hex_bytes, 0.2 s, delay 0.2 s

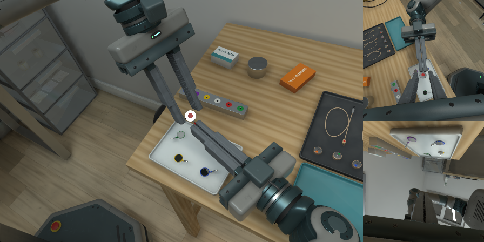R -30 424 279, -64 0 77, -77 0 -64, 2. L -50 389 302, 27 91 -33, -76 -1 -65, 31. Camera 572, -12 81 58, 99 15 0

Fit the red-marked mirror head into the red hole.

800800800800800800FFF800800800800800800C19
